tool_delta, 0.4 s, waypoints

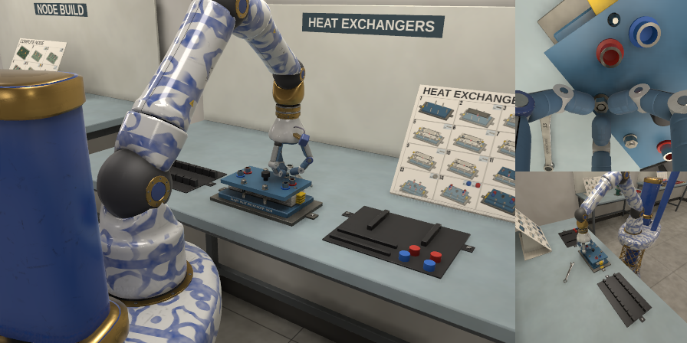R 70 425 1107, -1 100 0, -99 -1 15, 15, tips 0 -15 132, 14 8 132, -13 8 133. Base. Camera 496, 0 35 94, 100 1 0

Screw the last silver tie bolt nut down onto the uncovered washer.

R500500501499500393501t500500500i500500500m500500500 B500500500
